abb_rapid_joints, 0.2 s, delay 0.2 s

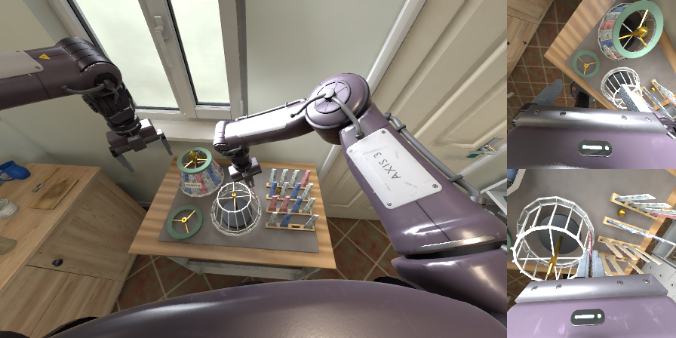R joints 101 -6 -131 69 -66 23 -28, 519 -38 222, -4 -20 -98, 21 -96 19, 4. L joints 125 42 -127 90 -78 25 162, 533 283 400, 0 0 -100, 49 -87 0, 110. Torso joints 932. Base. Camera 133 -6 807, 62 -7 -78, -11 -99 0
T_ROB_R: MoveAbsJ [100.8,-5.6,-131.4,69.3,-65.5,23.2,-27.8], vmax, fine, tool0;
T_ROB_R: g_MoveTo 4.1;
T_ROB_L: MoveAbsJ [124.5,42.0,-126.8,89.9,-77.8,24.8,161.8], vmax, fine, tool0;
T_ROB_L: g_MoveTo 110.0;
Set_torso [931.7];
Set_base [0.0,0.0,0.0];

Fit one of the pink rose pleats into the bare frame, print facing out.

T_ROB_R: MoveAbsJ [100.9,-5.3,-131.5,69.7,-65.4,23.0,-28.2], vmax, fine, tool0;
T_ROB_R: g_MoveTo 0.1;
